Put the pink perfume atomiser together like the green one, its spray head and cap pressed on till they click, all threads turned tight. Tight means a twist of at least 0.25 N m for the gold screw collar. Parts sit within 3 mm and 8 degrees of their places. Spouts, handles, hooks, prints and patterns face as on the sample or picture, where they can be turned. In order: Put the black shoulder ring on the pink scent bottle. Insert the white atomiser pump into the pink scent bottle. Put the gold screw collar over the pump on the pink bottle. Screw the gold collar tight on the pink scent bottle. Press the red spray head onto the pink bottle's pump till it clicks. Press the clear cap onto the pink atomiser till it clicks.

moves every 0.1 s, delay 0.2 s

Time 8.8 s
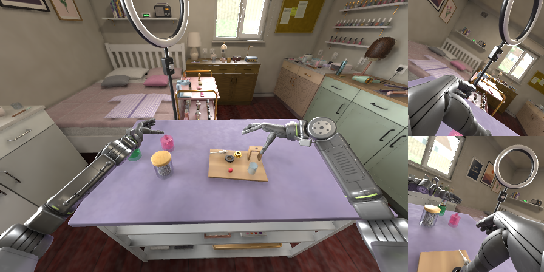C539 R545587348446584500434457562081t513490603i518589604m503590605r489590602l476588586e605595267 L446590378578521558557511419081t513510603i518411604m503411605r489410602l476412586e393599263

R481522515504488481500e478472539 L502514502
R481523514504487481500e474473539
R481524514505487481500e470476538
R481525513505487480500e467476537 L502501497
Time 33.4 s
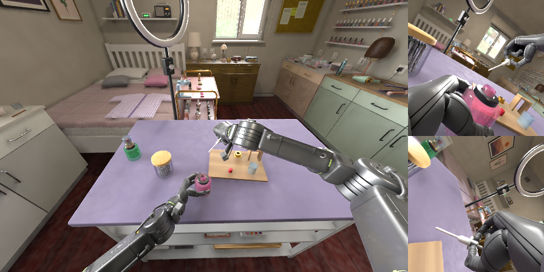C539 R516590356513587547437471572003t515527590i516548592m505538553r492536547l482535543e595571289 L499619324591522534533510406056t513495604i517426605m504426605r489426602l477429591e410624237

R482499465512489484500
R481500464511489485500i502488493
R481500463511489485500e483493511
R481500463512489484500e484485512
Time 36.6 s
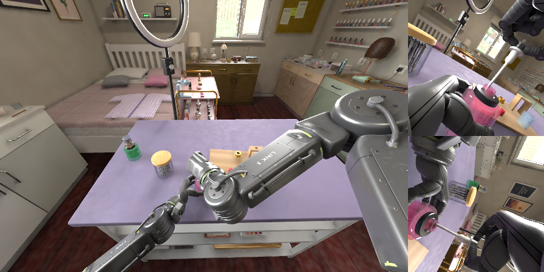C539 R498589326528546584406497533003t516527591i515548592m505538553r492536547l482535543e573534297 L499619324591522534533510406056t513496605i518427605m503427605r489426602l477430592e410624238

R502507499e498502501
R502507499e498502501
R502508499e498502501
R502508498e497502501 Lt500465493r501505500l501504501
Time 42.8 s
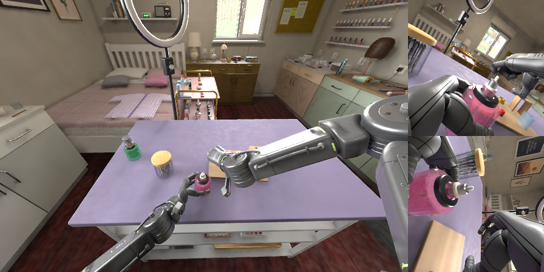C539 R516607343529580553421489560026t513513591i513567592m505536562r492534556l482532550e587536292 L499618324591522534533510406056t513496604i517427605m503427605r489426602l477430592e410624238

R536512534485512513500e509514498
R536513533484511513500e502513502
R537513533484511513500e499517505
R536513532485512513500e495519508
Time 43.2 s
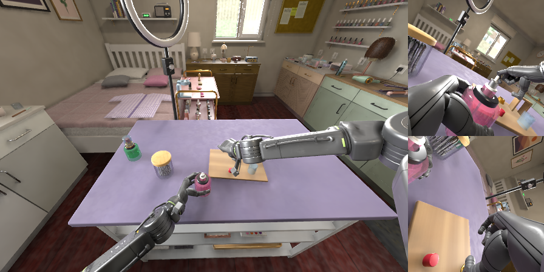C539 R527611355522592534432489573026t513513591i513567592m505536562r492534556l482532550e595540288 L499618324591522534533510406056t513496604i517427605m503427605r489426602l477430592e410624238

R533514528486512513500e492521510
R525516521487511512500e487520513 Lt502465493l500504501
R517515513489509510500e485519514
R509513506492507508500e485516513
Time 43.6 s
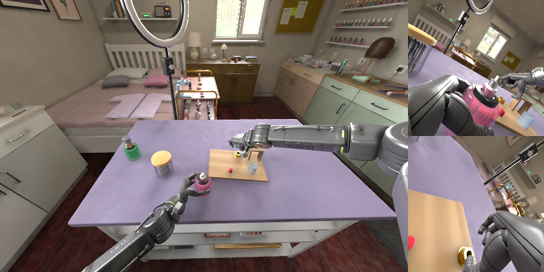C539 R539615366510599513444495583026t513513591i513567592m505536562r492534556l482532550e598545287 L499619324591522534533510406056t513496604i517427605m503427605r489426602l477430592e410624238

R504509500495504505500
Ll501502500
hold
hold
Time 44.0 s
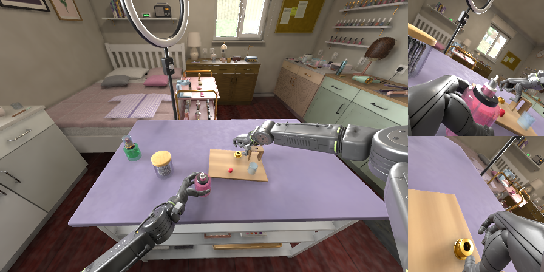C539 R543620370500600502452499588026t513513591i513567592m505536562r492534556l482532550e596548289 L499618324591522534533510406056t513496604i517427605m503427605r489426602l477430592e410624238

hold
hold
R500501497
R499502496
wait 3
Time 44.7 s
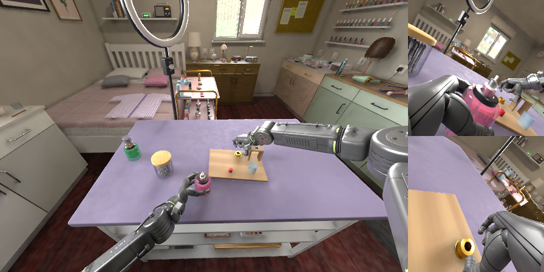C539 R543620370500600501452499588026t513513591i513567592m505536562r492534556l482532550e596548289 L499618324591522534533510406056t513495604i517427605m503427605r489426602l477430592e410624238

R500504497499500499500
R500507497
R499511497
R499514497
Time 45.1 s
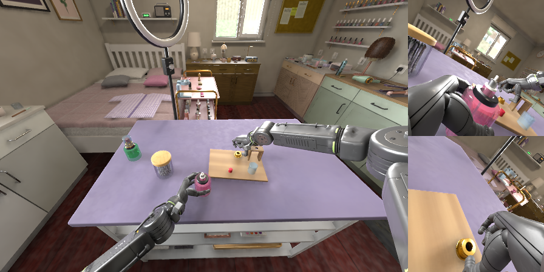C539 R542621370500600501452500588026t513513591i513567592m505536562r492534556l482532550e596548289 L499618324591522534533510406056t513495604i517427605m503427605r489426602l477430592e410624238

R500514497500500500500
R501512497
hold
hold
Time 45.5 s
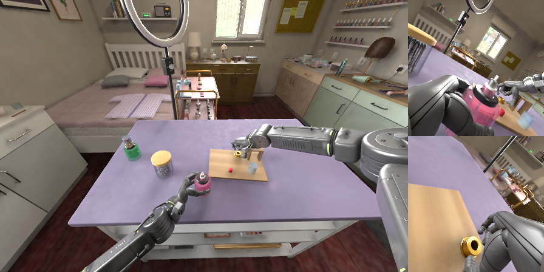C539 R542625370501600500452500588026t513513591i513567592m505536562r492534556l482532550e595550290 L499618324591522534533510406056t513495604i517427605m503427605r489426602l477430592e410624238

R500501496 Lt500465493l501504501
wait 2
Ll501502500
Rt500505500i500495500
hold
Ri501495500
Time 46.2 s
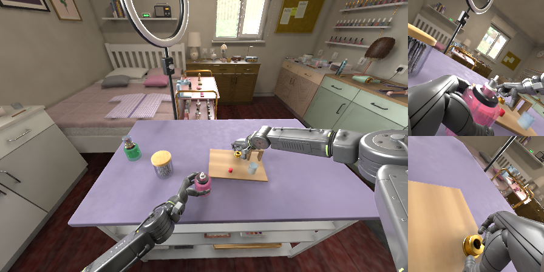C539 R542626370500600500452500588026t513513591i513567592m505536562r492534556l482532550e595552290 L499618324591522534533510406056t513496604i517427605m503427605r489426602l477430592e410624238

Ri501495500
Ri501495500
Rt501501500i501495500
Rt501503500i500495500
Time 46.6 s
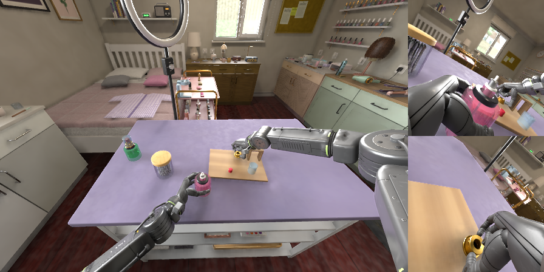C539 R542626370500600500452500588019t513517591i514561592m505536562r492534556l482532550e595552290 L499618324591522534533510406056t513495604i517427605m503427605r489426602l477429592e410624238

Rt500501499i500498499
Rt500506498i501494497m500500498r500500498l500501498
Rt501510496i502490495m500500497l500500498
Rt501512496i502489495r500500497l501500498
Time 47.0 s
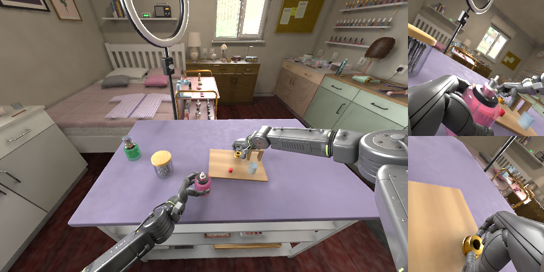C539 R542626370500600500452500588016t514518591i514557592m505536562r492534556l482532550e595552290 L499618324591522534533510406056t513495604i517427605m503427605r489426602l477429592e410624238

Rt500512496i502487494m500500497l501500498
Rt500512496m500500497r500500498
Rr500500498l500500498
Rm500500497r500500498l500500498
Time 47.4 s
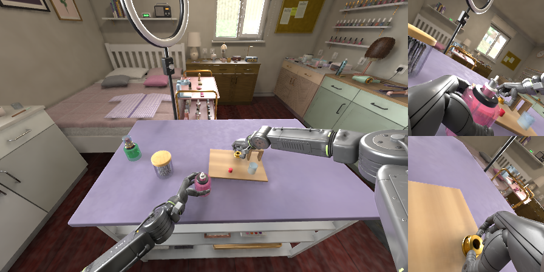C539 R542626370500600500452500588015t515519591i514557592m505536559r492534553l483533548e595552290 L499618324591522534533510406056t513495604i517427605m503427605r489426602l477429592e410624238

hold
Rm500500497r500500498l500500498
hold
Rt499512496m500501498r499500498l500501499
hold
R501500496
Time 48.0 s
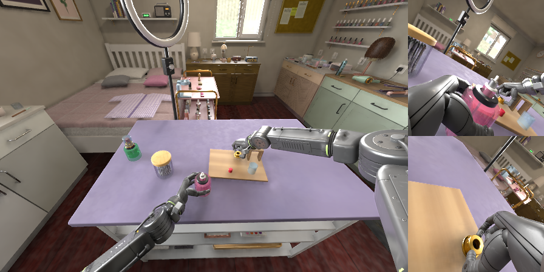C539 R542626370500600500452500588014t515520591i514557592m505536554r492534550l482533544e595552290 L499618324591522534533510406056t513495604i517427605m503427605r489426602l477429592e410624238

R500495496500498500500r500501498l500501499
R498488494500496500500
R490480486500493500500
R480474476500491500500 Ll500504501
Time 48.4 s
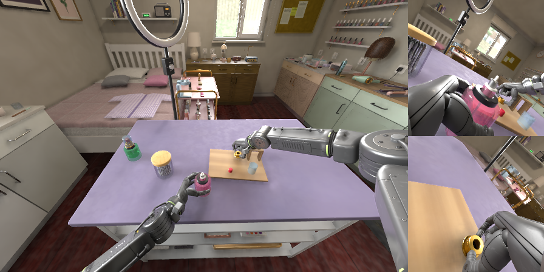C539 R542626370500600500452501588015t514520591i514557592m505537553r491534548l482534544e595551290 L499618324591522534533510406056t513495604i517427605m503427605r489426602l477429592e410624238

R470471465500490500500e495486502
R463471459500489500500e493482502
R459472455500489500500 Ll501502500
R458473454500489500500
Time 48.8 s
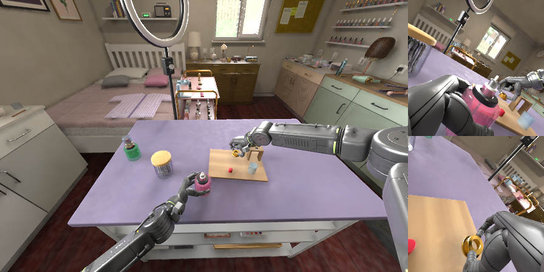C539 R536618364500600500444500583015t514520591i514557592m505537553r492535547l482535543e597547288 L499618324591522534533510406056t513495604i517427605m503427605r489426602l477430592e409624238

R457473453500489500500
R458473453500488500500
R457473453500488500500e481484508
R458474453500488500500
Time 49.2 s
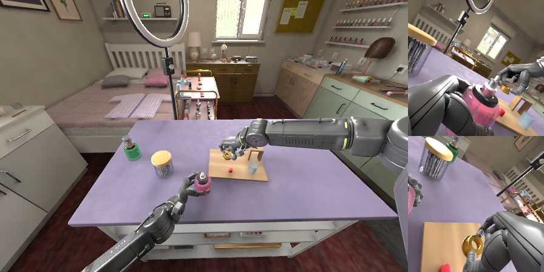C539 R522609350500600500434500575015t514520591i514557592m505537553r492535547l482535543e596540287 L499618324591522534533510406056t513495604i517427605m503427605r489426602l477429592e410624238

R459476455499489500500
R464481459499489500500
R474493470499490500500
R485503481500492500500
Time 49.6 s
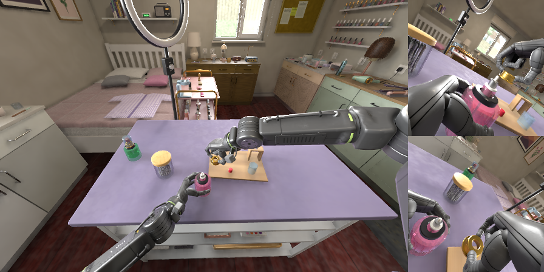C539 R508599335500600501424500565015t514520591i514557592m505537553r492535547l482535543e593533288 L499618324591522534533510406056t513495604i517427605m503427605r489426602l477429592e410624238

R494508490
R499506495
hold
Lt501465493l500504501
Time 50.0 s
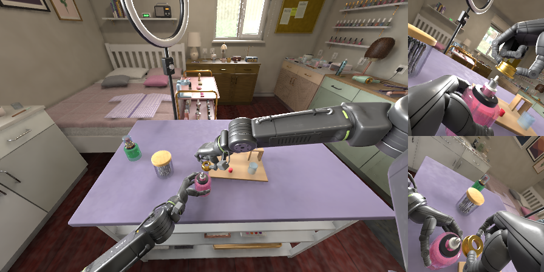C539 R501598328500600500418500557015t514520591i514557592m505537553r492535547l482535543e589532289 L499618324591522534533510406056t513495604i517427605m503427605r489426602l477429592e410624238

hold
hold
R499501495498500500500 Ll501502500
R496501492496500501500
R492502489494500501500
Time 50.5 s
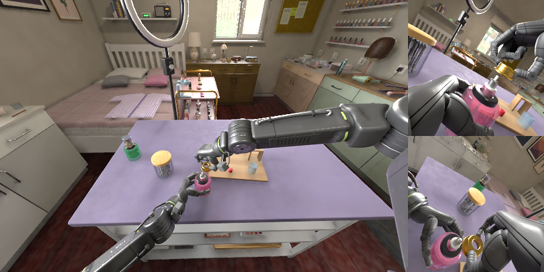C539 R501598328500600500418500557015t514520591i514557592m505537553r492535547l482535543e589533289 L499618324591522534533510406056t513496604i517427605m503427605r489426602l477430592e410624238

R491504487493500502500
R493509489494500501500e488507509
R497514493
R500516496
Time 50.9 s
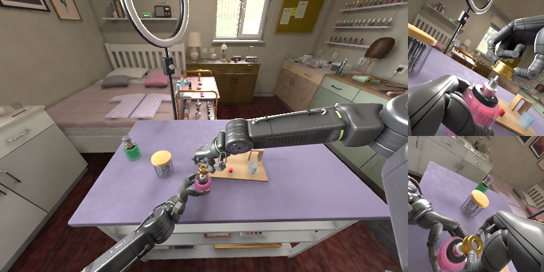C539 R498599325499600493418503557015t514520591i514557592m505537553r492535547l482535543e588533290 L499618324591522534533510406056t513495604i517427605m503427605r489426602l477429592e410624238

R500515497
R501511497
hold
hold
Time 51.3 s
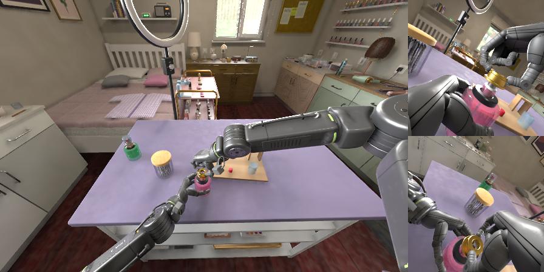C539 R497603324499600491418504557015t514520591i514557592m505537553r492535547l482535543e587534292 L499618324591522534533510406056t513495604i517427605m503427605r489426602l477429592e410624238

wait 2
R501502497
R501503497500500501500
R501505497
R501506497
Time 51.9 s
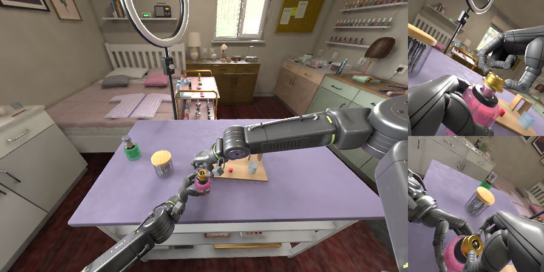C539 R497604324499600491418504557015t514520591i514557592m505537553r492535547l482535543e587535292 L499618324591522534533510406056t513495604i517427605m503427605r489426602l477429592e410624238

R500506497500500500500
R500507497
R500507497
R501507497
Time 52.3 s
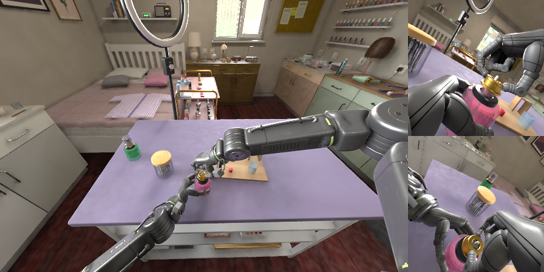C539 R497606324498600491418503557015t514520591i514557592m505537553r492535547l482535543e587536292 L499618324591522534533510406056t513495604i517427605m503427605r489426602l477429592e410624238

R501501497 L501499499
L501499499
hold
hold
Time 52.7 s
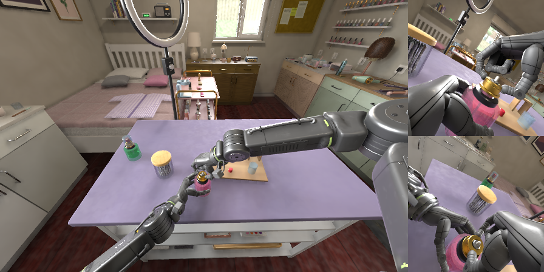C539 R497606324498600491418503557015t513520591i514557592m505537553r492535547l482535543e587537293 L499618325591523534533510406056t512496604i517427605m503427605r489426602l477429592e409623238

hold
Lt503465493i499518499m501509499l500504501
R501502497500501500500
R501502497500510500500
R502503497500522499500 Lr500505500l501503500
R502503497500540499500
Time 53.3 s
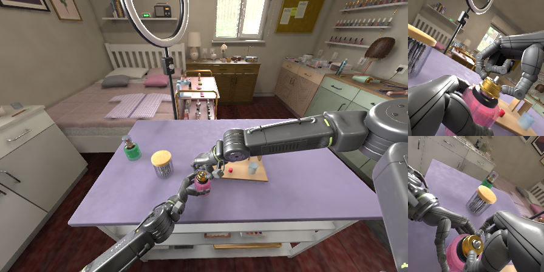C539 R497606324498600491418503557015t513520591i514557592m505537553r492535547l482535543e587537292 L499618325591522534533511406056t512496604i517427605m503427605r489426602l476429592e409623238

R502502497500554500500
R502502497500564500500e467501515
R502502497501568501500e452494516 L500500498
R501502496501569500500e435475512
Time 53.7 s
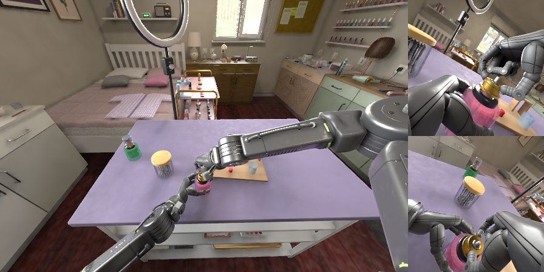C539 R498607324496600492444505583015t513520591i514557592m505537553r492535547l482535543e584536294 L499618325591523534533510406056t512496604i516427605m503427605r489426602l477430592e409623238

R501502495500569499500e421460503
R501502495500570499500e412454493
R502502496500569499500e416465488
R502502496501561499500e438489494
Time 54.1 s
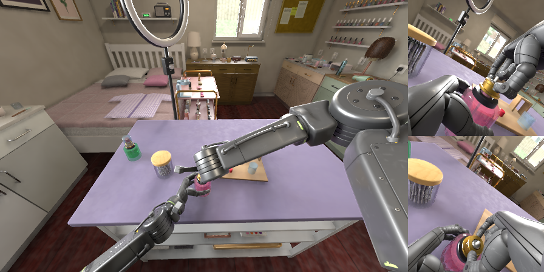C539 R498607324490599498520504598015t513520591i514557592m505537553r492535547l482535543e566529297 L499618324591523534533510406056t512496604i516427605m503427605r489427602l477430592e409623238

R501502496500550499500e456503498
R501502497500532499500e474509502
hold
hold
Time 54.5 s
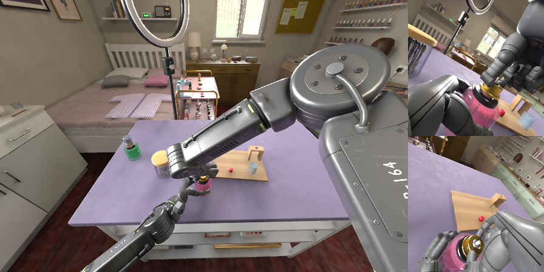C539 R498607324492600505580503561015t513520591i514557592m505537553r492535547l482535543e544519294 L499618325591522534533511406056t511496604i516427605m503427605r489427602l477430592e410624238

hold
Rt499511496r500501499 Lt505464493m500508499
R501502497
R501502497499501500500t499506498i501492497r500501500
R501502497499503500500t500501500i500499500r500499500
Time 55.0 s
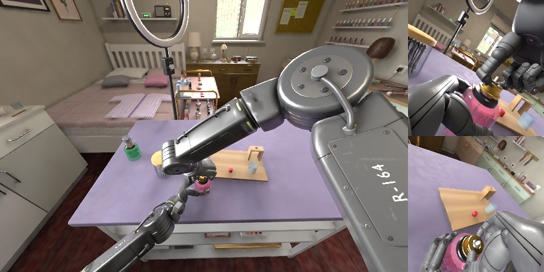C539 R498607324493600506587503549015t513520591i514557592m505537553r492535547l482535543e541519293 L499618324591523534533511406056t512496604i516427605m503427605r489427602l477430592e410623238

R501502497500504500500t500499500i500501500e495507503
Rt500498500i500502500e495506502
R501502497499497500500t500497500i500502500
R501501498498489499500t500497500i500503500e506509506
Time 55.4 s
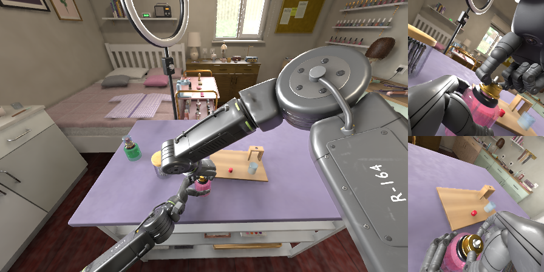C539 R498607324494600506589503546016t513519591i514558592m505537553r492535547l482535543e540519293 L499618324591522534533511406056t513496604i516427605m503427605r489427602l477430592e410624238

R501501499498476498500t499496500i499504500
R501501500499460497500t500498500m500499504r500499503l500498502
R501501499499446497500m500499506l500499505
R500500499499439497500m500499506r500499506l500499504 Lt501465493i501518498
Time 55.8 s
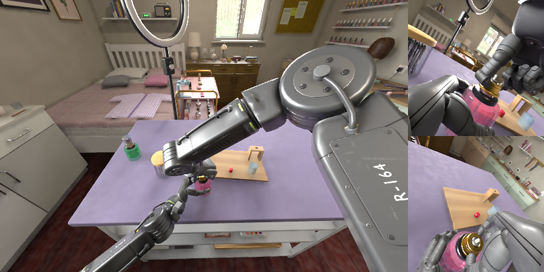C539 R498607324494600503580502560022t513515591i514562592m505537553r492535547l482535543e542519293 L499618325591522534533510406056t514496604i516427605m503427605r489427602l477430592e410623238

R500500498500437496500m500500505e552515508
R500500499501437496500l500500501e561527510
R501500499501437497500m500500502r500500502l500500501
R501500499501437499500l500500501
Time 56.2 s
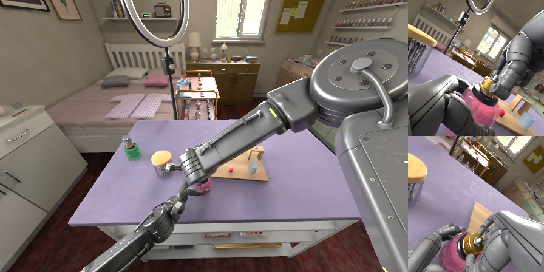C539 R498607324498600499523501597022t513515591i513563592m505536560r492533553l482533547e553518293 L499618325591522534533510406056t514496604i517427605m503427605r489427602l477430592e410623238

R501501498501437500500m500500501l501500501e544509494 Lt500465493
R500501497500438501500r500501501l501500501e532505493
R501502496499442501500l500500501e525509496
R500501496499448501500l500500501e519518501
